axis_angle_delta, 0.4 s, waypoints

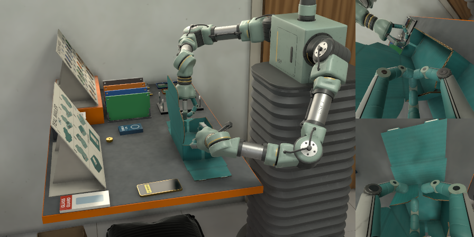R 471 -165 64, 6 9 -99, -73 68 2, 30, tips 0 -23 133, 20 11 133, -20 12 133. L 478 70 85, -2 -95 -32, -86 18 -48, 0, tips 0 3 132, 6 -5 133, -4 -6 133. Base. Camera 993 1624 887, -24 -88 -40, -96 28 -3

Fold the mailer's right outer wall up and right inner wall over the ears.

right position: -0.7 -8.4 -2.8; rotation: 0.14 0.19 -0.97 38.1; gripper: 3.0; thumb: 0.0 0.0 0.0; index: 0.0 0.0 0.0; middle: 0.0 0.0 0.0
left position: -0.2 -0.2 -1.0; rotation: -0.85 0.51 0.14 0.7; gripper: 1.0; thumb: 0.0 -1.2 -1.2; index: -2.0 1.3 -1.9; middle: 1.7 1.3 -1.8
base: 0.0 0.0 0.0
